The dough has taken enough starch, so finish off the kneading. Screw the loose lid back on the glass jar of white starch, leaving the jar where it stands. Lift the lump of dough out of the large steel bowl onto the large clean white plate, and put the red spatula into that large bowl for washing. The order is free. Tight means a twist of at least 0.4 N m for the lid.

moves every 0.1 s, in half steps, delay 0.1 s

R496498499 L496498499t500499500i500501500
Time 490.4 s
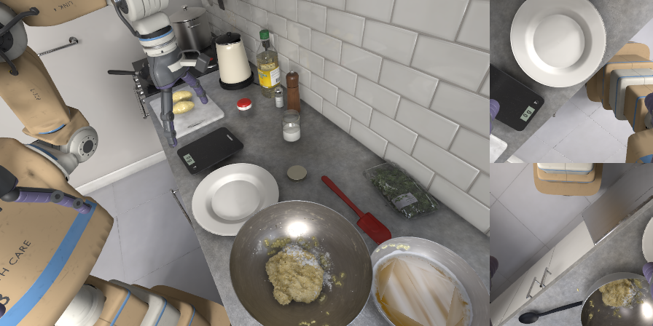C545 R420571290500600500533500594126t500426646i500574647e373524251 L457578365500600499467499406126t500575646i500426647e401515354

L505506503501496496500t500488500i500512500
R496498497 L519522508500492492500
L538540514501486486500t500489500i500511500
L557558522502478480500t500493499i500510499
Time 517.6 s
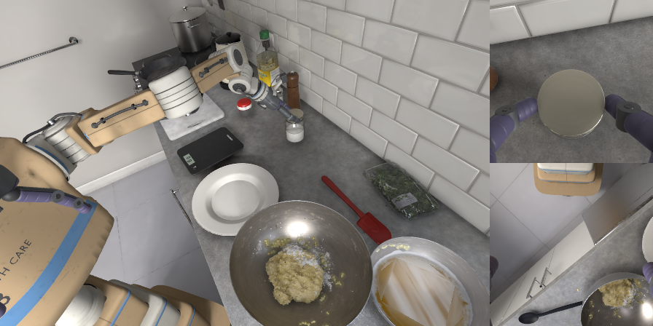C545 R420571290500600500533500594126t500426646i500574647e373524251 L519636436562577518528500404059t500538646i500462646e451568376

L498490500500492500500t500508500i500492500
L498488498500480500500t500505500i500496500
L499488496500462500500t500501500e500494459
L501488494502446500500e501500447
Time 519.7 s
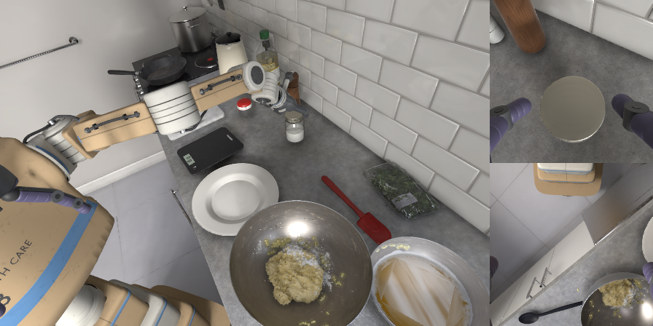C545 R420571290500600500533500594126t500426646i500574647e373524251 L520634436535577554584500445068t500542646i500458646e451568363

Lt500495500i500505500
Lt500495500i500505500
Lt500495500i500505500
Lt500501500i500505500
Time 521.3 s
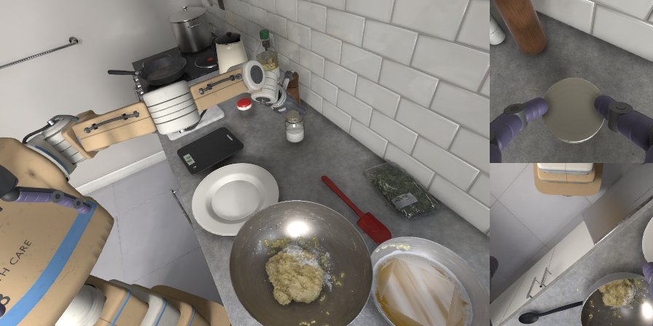C545 R420571290500600500533500594126t500426646i500574647e373524251 L520633436536576554584500445041t500529645i500471646e451568363

L496518497500504502500
L496522497500510502500
L496524497498514502500
L496526497497518504500
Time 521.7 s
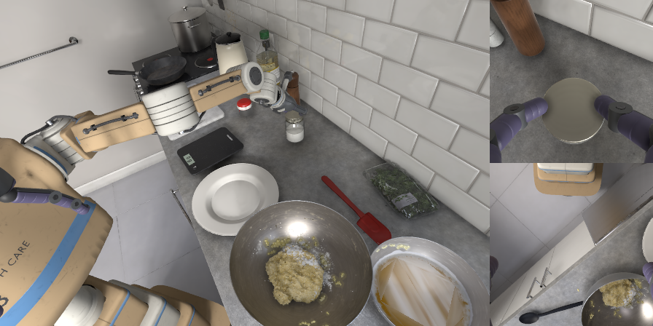C545 R420571290500600500533500594126t500426646i500574647e374524251 L520633436538575554582500443041t500529645i500471646e451569363

L496526497497520504500
L496526497497518504500
L496526497497516504500
L496526497495516503500
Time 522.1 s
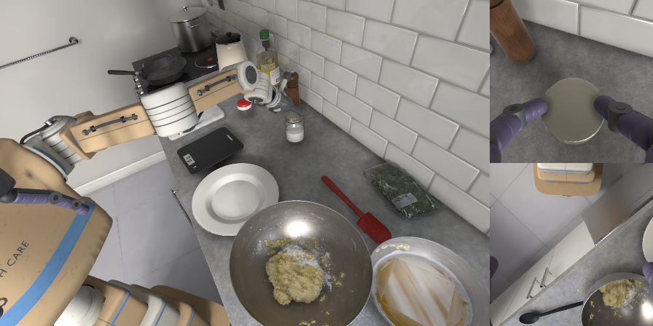C545 R420571290500600500533500594126t500426646i500574647e374524251 L520633436545575549574500433041t500528645i500471646e451569363

hold
L496526497
hold
hold
L496528497497508504500
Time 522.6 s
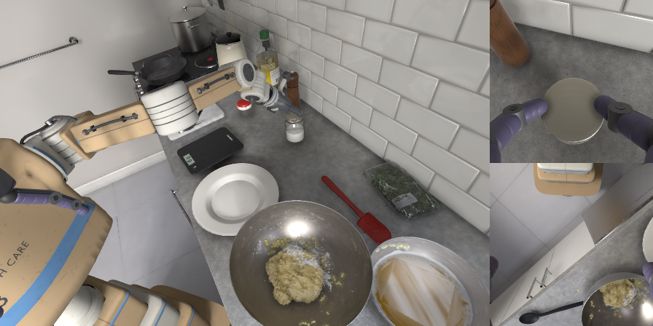C545 R420571290500600500533500594126t500426646i500574647e374525251 L520633436548575546569500428041t500528645i500470646e451569363

L496528497497514504500
L495530497495516505500
L496530497495518505500
L496530497497520504500
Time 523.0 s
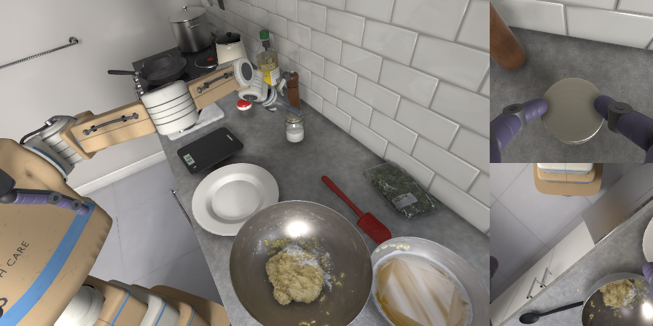C545 R420571290500600500533500594126t500426646i500574647e374524251 L520634436551575542564500423041t500528645i500470646e451569364

L500500502500500500500
hold
L500500502
hold
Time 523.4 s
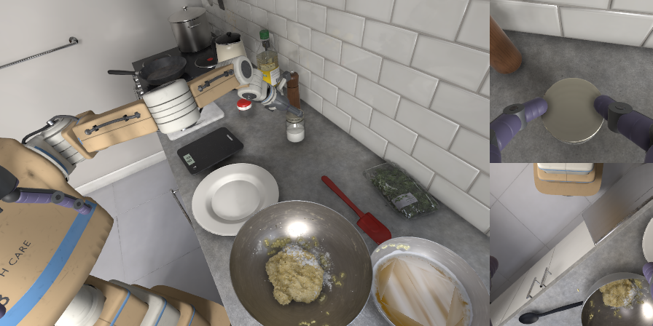C545 R421571290500600500533500594126t500426646i500574647e374524251 L520633436552575541561501421041t500528645i500471646e451568365

hold
L494508499
L495514497
L495522497
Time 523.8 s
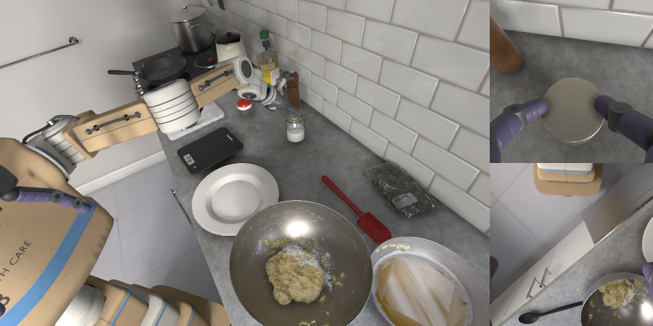C545 R420571290500600500533500594126t500426646i500574647e374524251 L520634436553575541561500421041t500528645i500471646e451569364

L495528497
L494534499
L494538499497502504500
L496538499495506505500
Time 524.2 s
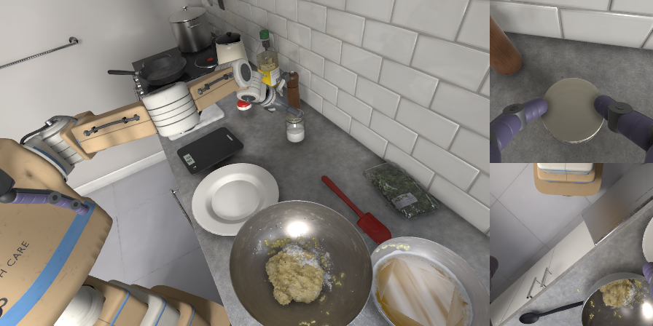C545 R419571289500600500533500594126t500426646i500574647e374524251 L520634436554573542561501421041t500528645i500471645e451570364

L496540499495508505500
L496540499495508505500
L496540499497506505500
hold
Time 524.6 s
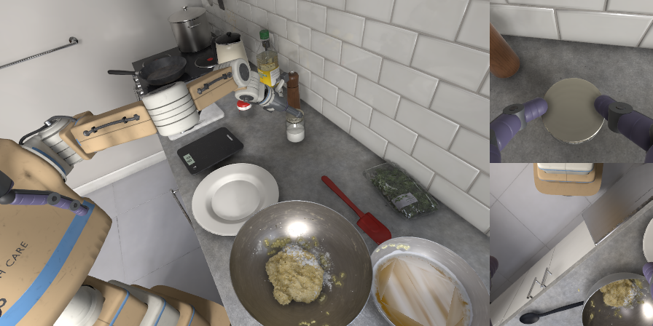C545 R419571289500600500533500594126t500426646i500574647e374525251 L520634436556573539557500418041t500529645i500471645e451570365

L496540499495504505500
hold
hold
L496540499496504507500
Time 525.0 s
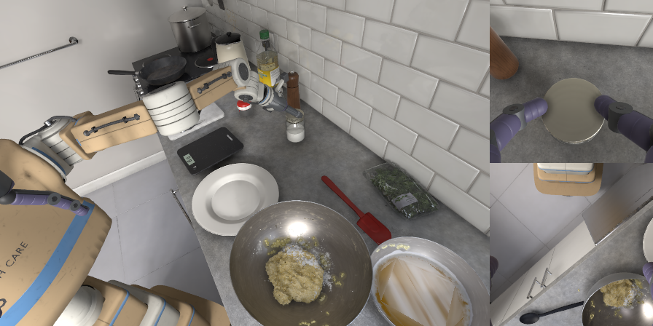C545 R419571289500600500533500594126t500426646i500574647e374525251 L520634436557573539556500417041t500529645i500471645e451570365

L496542499
L496544499495506505500
L494544499495510505500
L496544499496510507500
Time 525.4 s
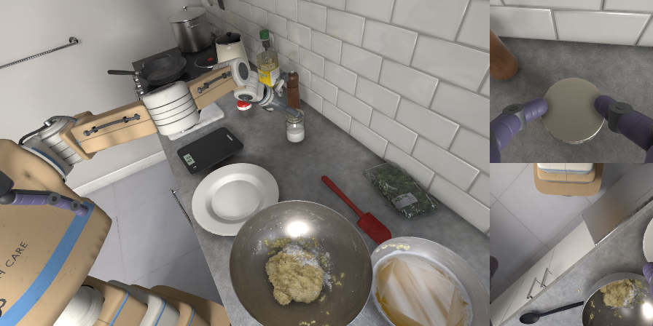C545 R419571289500600500533500594126t500426646i500574647e374525251 L520634436558573537554500416041t500529645i500471645e451570366

L496544499496510507500
L496544499494510507500
L496544499494508507500
hold
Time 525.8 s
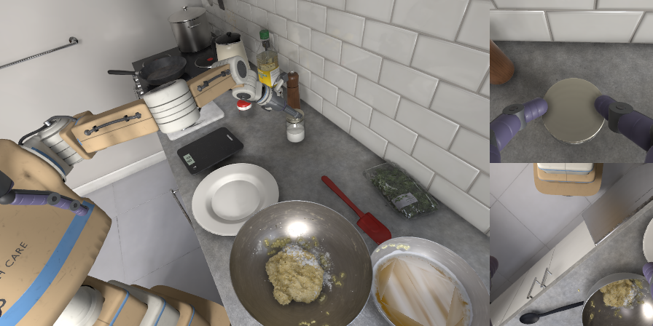C545 R419571289500600500533500594126t500426646i500574647e374525251 L520634436559573534549500413041t500529645i500471645e451570368

L496544499497504505500
hold
hold
L494522499497502504500
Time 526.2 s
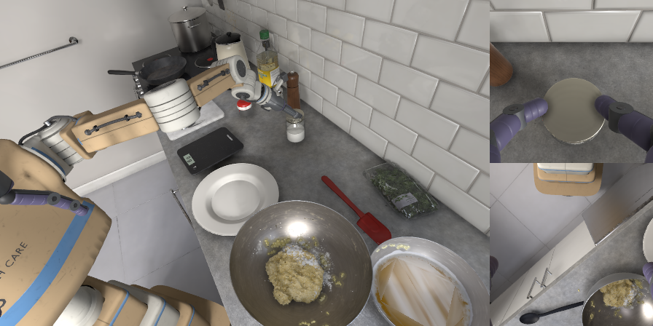C545 R419571289500600500533500594126t500426646i500574647e374525251 L520634436560572534548500412041t500529645i500471645e451570368

L494506499500500502500
L494502499500500500500
hold
L494502499
